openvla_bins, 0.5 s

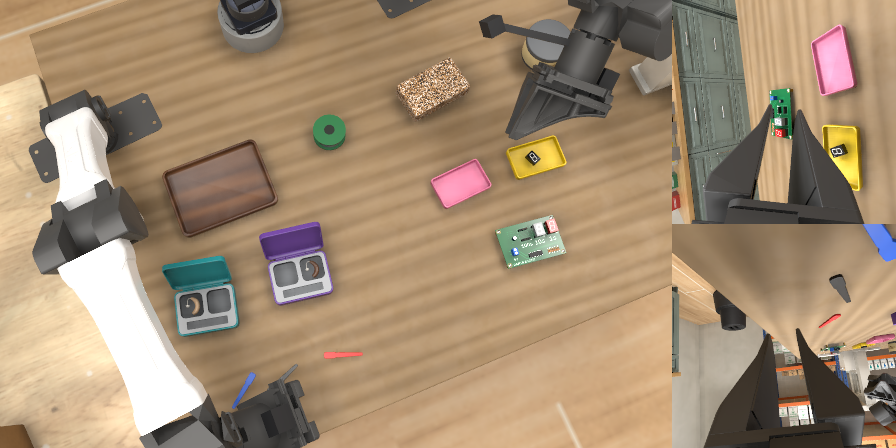R -55 255 863, 66 -6 75, -38 -89 25, 22. L 242 -129 879, -32 87 38, 7 -38 92, 22. Camera 1817, 0 -25 -97

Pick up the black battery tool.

120 119 130 122 108 110 75 128 128 128 128 128 128 75
